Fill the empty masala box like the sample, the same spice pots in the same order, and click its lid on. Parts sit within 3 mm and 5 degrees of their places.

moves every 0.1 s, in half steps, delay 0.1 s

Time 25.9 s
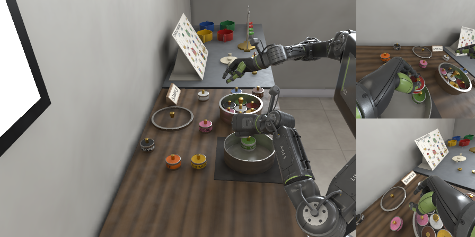C533 R539645545426564482477500597014t515527624i515567625m506544575r490540567l479539559e635635578 L549659481520564574596500473001t515466624i516443625m506455563r490457556l478458551e569649365

L573510485500524500500
L560512489500518498500
L537508492500512498500
L515504495500506500500
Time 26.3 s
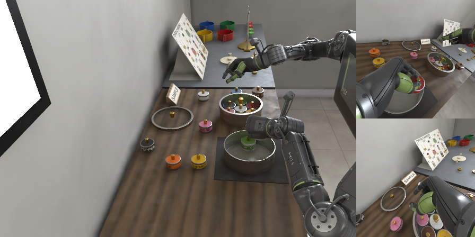C533 R539645545426564482477500597014t515527624i515567625m506544575r490540567l479539559e635635578 L562661478533564570590500457001t515466624i516443625m506455563r490457556l478458551e571648359

hold
L500498498
hold
hold
L501504496498500498500t503487496
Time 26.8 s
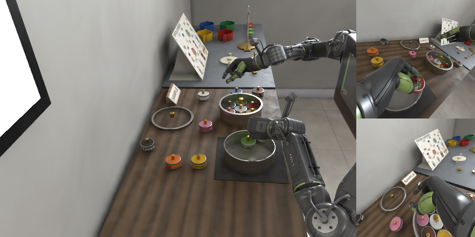C533 R538645546426564482477500597014t515527624i515567625m506544575r490540567l479539559e635635578 L563662478534564569590500456001t515466624i516443625m506455563r490457556l478458551e572648358

L501514496499500496500
L501530496498500498500e507504495
L503542497e511510496
L504542499
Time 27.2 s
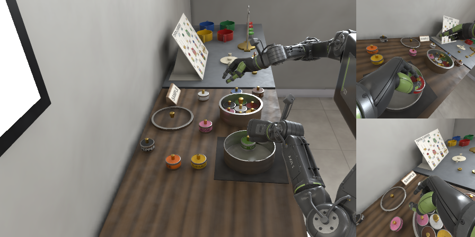C533 R538645545426564482477500597014t515527624i515567625m506544575r490540567l479539559e635635578 L563666478535564568590498456002t515466624i516443625m506455563r490457556l478458551e572648358

L502536498
L502530498
L501532496
L503528497
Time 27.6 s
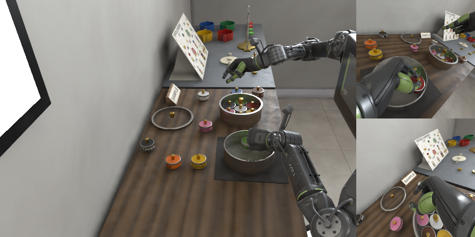C533 R538645545426564482477500597014t515527624i515567625m506544575r490540567l479539559e635635578 L564675478535564568590498456002t515466624i516443625m506455563r490457556l478458551e575652358

L503522497
L502510498
L500502498
L500500498
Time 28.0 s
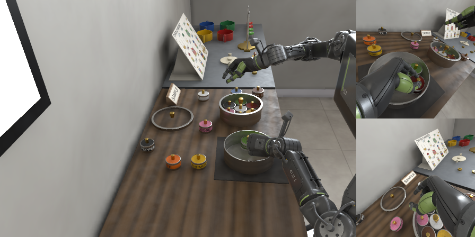C533 R538645545426564482477500597014t515527624i515567625m506544575r490540567l479539559e635635578 L564679478535564568590498456002t516466624i516443625m506455563r490457556l478458551e577654357

hold
Lt502490497i501509497
R498502498500496500500 L500498498t500497499i500503499
R495510497502490500500 Lt500501500i500499500
R491520496502480498500 Lt500503500i500497500
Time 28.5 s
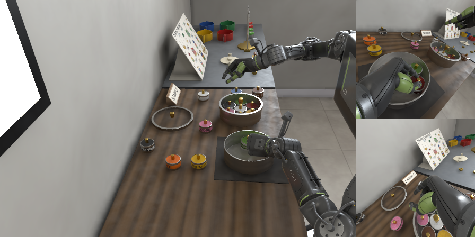C533 R538646545426564480475500597014t515527624i515567625m506544575r490540567l479539559e635635578 L564679478535564568590498456003t516467624i516443625m506455563r490457556l478458551e577654357

R487530493503472497500 L502496498t500504500i500496500
R483536492503468497500 L502484498
R481538492503466497500 L502470498t500501500i499497500m500500502r500501502l500501501
R479540491503464497500 L502448498i499498500m500502504r500502504l500502504
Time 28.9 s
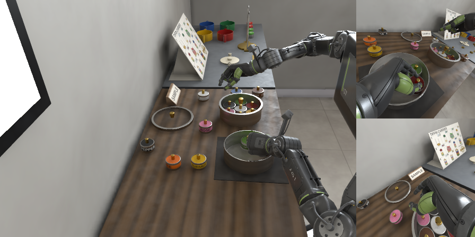C533 R534654544433567467455499589014t515527624i515567625m506544575r490540567l479539559e640630580 L564678478535564568590498456009t516471624i516439625m506455563r490457556l478458551e577653357

R479540491503464497500 L502426498i499498500m500501507r500504505l501502506e471468502
R479538491503464497500 L500416498m500500505r500502506l500500504
R479536491503464497500 L497414493m500500504r500500504l500500502
R477534491503464497500 L492418482t499500500m500499503r500499503l500500502
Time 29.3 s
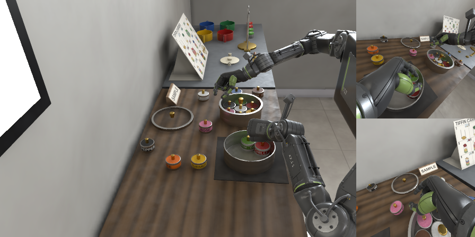C533 R530663541447569451432499573014t515527624i515567625m506544575r490540567l479539559e641627581 L563662478535565568590498456009t516470624i515437625m506456569r490460562l478460556e572648358

R476530489503464497500 L483426467500498500500m500500502r500500502
R472528486503466497500 L478450460500486500500m500500502r500500502
R469526485503470497500 L478472458502474500500t500503500i500497500m500500502r500500502l501500502
R474518488502478498500 L474486449502468500500e521494468
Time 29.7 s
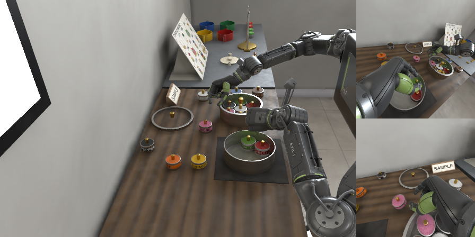C533 R524670539463571440415500553014t515527624i515567625m506544575r490540567l479539559e636628580 L559649471530565570593498463009t515470624i515437625m507456572r490460565l478460558e568639354

R485508493502486500500 L466492439500466502500i500497500m500500502e527490459
R497500495 L460496432500464502500l500501501e534490456
R501496496500498500500 L458498429502464500500
L458498429502464500500
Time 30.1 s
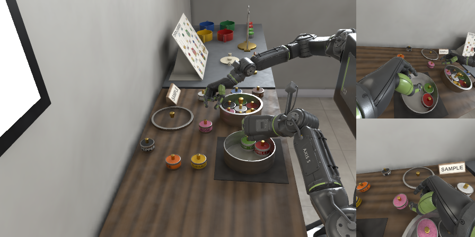C533 R521672538469572438411500545014t515527624i515567625m506544575r490540567l479539559e631630579 L550648458510565576599498489013t515473624i515434625m507456574r490460566l479461559e575637346

L456498429500464502500
R502498498 L456498429500466502500
L456498429500466500500
L456498429500464500500
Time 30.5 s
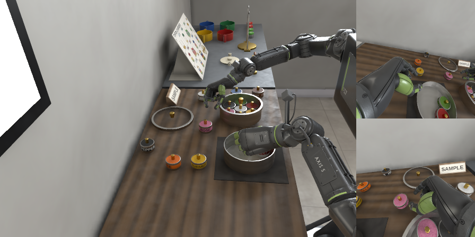C533 R521672537469572438411500545014t515527624i515567625m506544575r490540567l479539559e631630579 L539648442489564576599499516013t515473624i515434625m507456574r490460566l479461560e583635337

L456498429500464502500e521484478
L458498431500464502500e517484479
L458496431500464502500e514488485
L456498431500464502500e510490490
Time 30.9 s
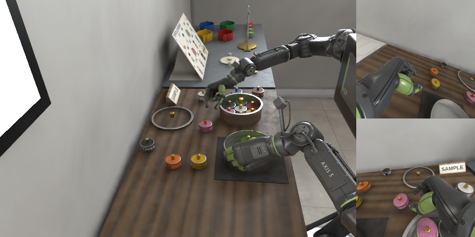C533 R521672537469572438411500545014t515527624i515567625m506544575r490540567l479539559e631630579 L528647427468564570591499542013t515473624i515434625m507456574r490460566l479461560e588631332

L455500433500466500500
L459498436500468500500
L465498443500470502500
L476498460500478502500
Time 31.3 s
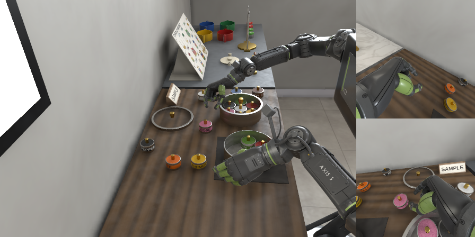C533 R521672537469572438411500545014t515527624i515567625m506544575r490540567l479539559e631630579 L517648412452564559577500563013t515473624i515434625m507456574r490460566l479461560e590629330

L487496477500488500500
L494498489500494500500
hold
hold
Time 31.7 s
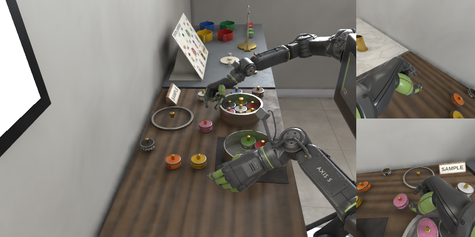C533 R521672537469572438411500545014t515527624i515567625m506544575r490540567l479539559e631630579 L514648407446564555571500570013t515473624i515434625m507456574r490460566l479461560e590629330

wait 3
L504498501
hold
L502498500
hold
hold
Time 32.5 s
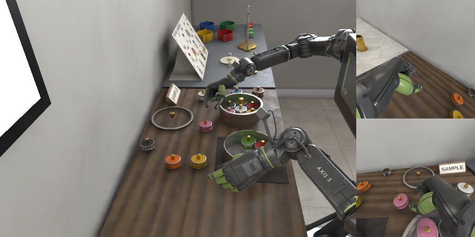C533 R521672537469572438411500545014t515527624i515567625m506544575r490540567l479539559e631630579 L514648408446564555572500570013t515473624i515434625m507456574r490460566l479461560e590630330

R496502489
R489508475
R480514459
R476518450
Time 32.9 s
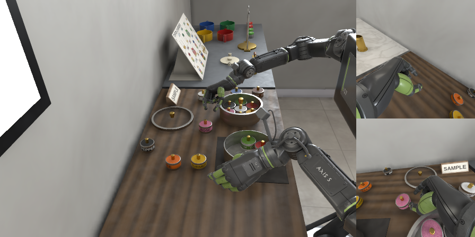C533 R519674534469572438411500545014t515527624i515567625m506544575r490540567l479539559e629632578 L514648408446564555572500570013t515473624i515434625m507456574r490460566l479461560e590630330

R479518454
R485516464
R491514476
R494512482
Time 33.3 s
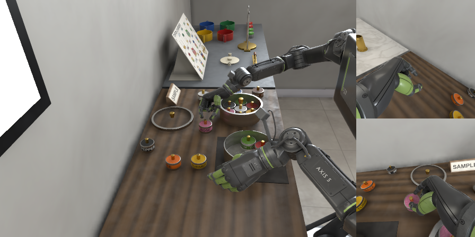C533 R515678525469572438411500545014t515527624i515567625m506544575r490540567l479539559e623641573 L514648408446564555572500570013t515473624i515434625m507456574r490460566l479461560e590630330

hold
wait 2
R502498498
Rt500504500i500497500
R500500500
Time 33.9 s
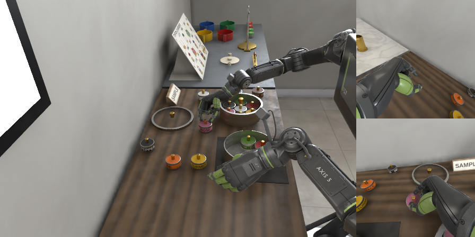C533 R514679523469572438411500545014t515527624i515567625m506544575r490540567l479539559e622643572 L514648408446564555572500570013t515473624i515434625m507456574r490460566l479461560e590630330

R500502500
R500502500t500503500i500497500
Rt500503500i500497500
Ri500497500
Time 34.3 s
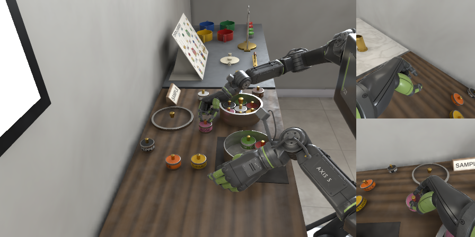C533 R513680523469572438411500545008t515531624i516564625m506544575r490540567l479539559e622643571 L514648408446564555572500570013t515473624i515434625m507456574r490460566l479461560e590630330

Rt500503500i500496500
Rt500503500
Rt500503500i500496500
Rt500499500i500499500
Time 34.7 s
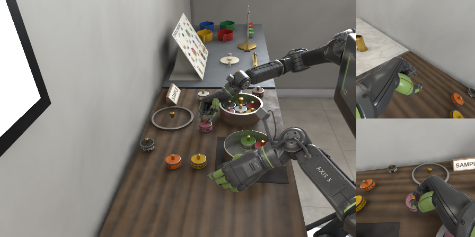C533 R513680523469572438411500545003t515534624i516560625m506544575r490540567l479539559e622643571 L514648408446564555572500570013t515473624i515434625m507456574r490460566l479461560e590630330

R502496498t500503499i501496499m500500499r500500499
R502486498t500509497i501491497m500500497r500500497l500500498
R502472500t501513496i502489496e496486507
R502448500m500500497r500500497l501500497e493474513
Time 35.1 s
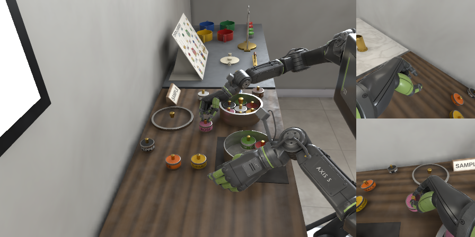C533 R513678523469572438411500545001t515535624i516558625m506544573r490540565l479539558e622643571 L514648408446564555572500570013t515473624i515434625m507456574r490460566l479461560e590630330

R503430497i502489496m500500497r500500497
R507420485m500500497r500500497l501501498
R513424468m500500497r500500497l500501498
R522440446500502500500m500500497r500500497l500500498
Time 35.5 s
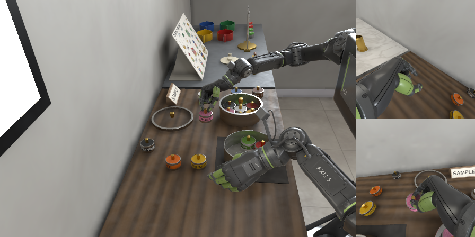C533 R515664521469572438411500545001t515535624i516558625m506544569r490540561l479540555e621638574 L514648408446564555572500570013t515473624i515434625m507456574r490460566l479461560e590630330

R532460427m500500497l500500498
R537478414500502500500t502512496m500500497r500501497l500501498
R539492406
R541498405500502500500m500500497l500501498
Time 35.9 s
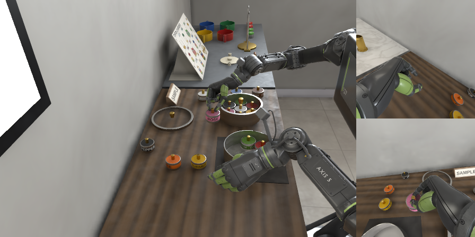C533 R521657504468572439411500546001t515535624i516558625m507544566r490540558l479541553e617640572 L514648407446564555572500570013t515473624i515434625m507456574r490460566l479461560e590630330

R541498407e466540460
R541498407498502500500m500501498r500501499l500501499e461540453
R541500409e460544442
R537506414500502500500e466544439
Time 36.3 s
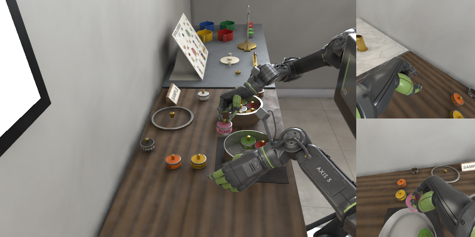C533 R530657484467572439412500548001t515535624i516558625m507545563r490541557l478542551e610650562 L514648407446564555572500570013t515473624i515434625m507456574r490460566l479461560e590630330

R533510425r499501499e474538443
R524510448e484526460
R517508471e491516476
R509502488e496508489
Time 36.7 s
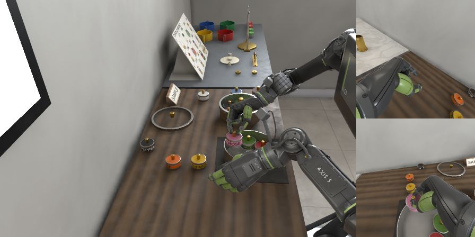C533 R536659469466572439413500549001t515535624i516558625m507545563r490542556l478542551e604658550 L514648407446564555572500570013t515473624i515434625m507456574r490460566l479461560e590630330

Re498502498
hold
Rt503511496r500501500
hold
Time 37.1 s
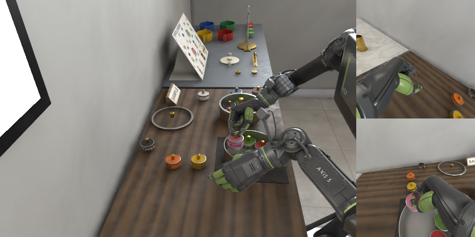C533 R537660468467572439413500549001t515535624i516558625m507545563r490542556l478542551e603659549 L514648407446564555572500570013t515473624i515434625m507456574r490460566l479461560e590630330

hold
R503498505
hold
hold
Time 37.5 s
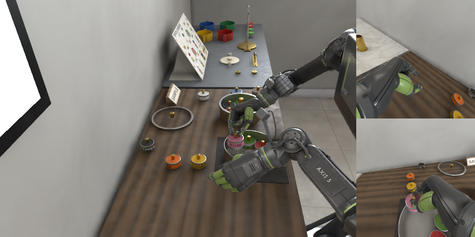C533 R537660469467572439413500549001t516535623i516558625m507545563r490543556l478542551e604659549 L514648407446564555572500570013t515473624i515434625m507456574r490460566l479461560e590630330

R502498502
hold
hold
R504502501501502504500
R506508501503502507500
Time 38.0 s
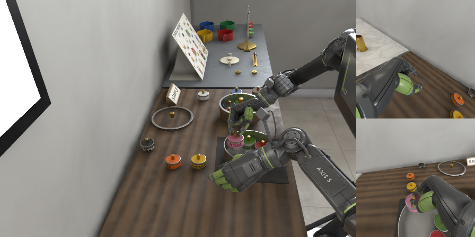C533 R537660469467572439413500548001t516535623i516558625m507545563r490543556l478542551e604659549 L514648407446564555572500570013t515473624i515434625m507456574r490460566l479461560e590630330

R506520501503500507500
R504532501
R502538500
R500538502
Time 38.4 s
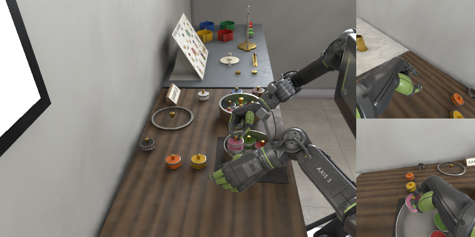C533 R537665469464572441413496549001t516535623i516558625m507545563r490543556l478542551e607661549 L514648407446564555572500570013t515473624i515434625m507456574r490460566l479461560e590630330

R502536502
R502530500e513504507
R504528501
R502526502
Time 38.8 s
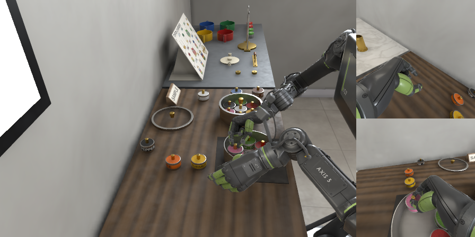C533 R537673469463572441413496549001t516535623i516558625m507545563r490543556l478542551e611663550 L514648407446564555572500570013t515473624i515434625m507456574r490460566l479461560e590630330

R502524500
R504520501
R504510501
hold
